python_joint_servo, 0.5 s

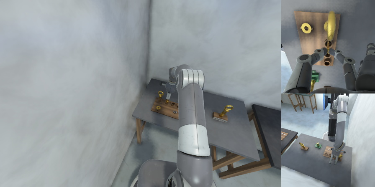R joints -2 60 -3 67 -14 63 -5, 753 2 107, 0 0 -100, 97 -24 0, 0, tips 0 -14 176, 30 120 161, 0 10 178, -30 121 160. Torso joints 837. Base. Camera 19 167 906, 68 9 -73, 13 -99 0
arm.servo_j([-0.029, 1.040, -0.050, 1.165, -0.244, 1.103, -0.081])
arm.gripper.move(0.000)
arm.move_thumb(0.000, -0.014, 0.176)
arm.move_index(0.030, 0.120, 0.161)
arm.move_middle(0.000, 0.010, 0.178)
arm.move_ring(-0.030, 0.121, 0.160)
torso.move(0.837)
base.move(0.000, 0.000, 0.000)

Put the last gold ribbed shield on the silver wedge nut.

arm.servo_j([0.027, 0.896, -0.033, 1.333, -0.253, 1.066, -0.187])
arm.move_thumb(0.000, -0.008, 0.173)
arm.move_index(0.030, 0.105, 0.171)
arm.move_middle(0.000, 0.000, 0.174)
arm.move_ring(-0.030, 0.105, 0.171)
